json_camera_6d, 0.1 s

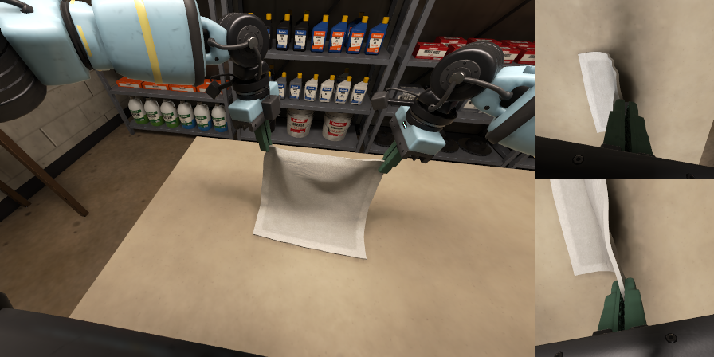R 262 -28 466, -13 62 78, 17 -76 63, 3. L -5 -78 480, 18 69 70, 49 -68 54, 3. Base. Head 8 46. Camera 1339, 0 -70 -72
{"right": {"position": [0.262, -0.028, 0.466], "rotation": [-0.977, -0.212, 0.002, 0.166, -0.759, 0.630], "gripper": 0.003}, "left": {"position": [-0.005, -0.078, 0.480], "rotation": [-0.850, -0.246, 0.465, 0.494, -0.679, 0.543], "gripper": 0.003}, "base": [0.000, 0.000, 0.000], "head": [0.148, 0.800]}

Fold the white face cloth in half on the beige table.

{"right": {"position": [0.265, -0.031, 0.489], "rotation": [-0.977, -0.212, -0.004, 0.166, -0.775, 0.610], "gripper": 0.000}, "left": {"position": [-0.002, -0.081, 0.505], "rotation": [-0.851, -0.246, 0.464, 0.492, -0.682, 0.542], "gripper": 0.005}, "base": [0.000, 0.000, 0.000], "head": [0.148, 0.802]}
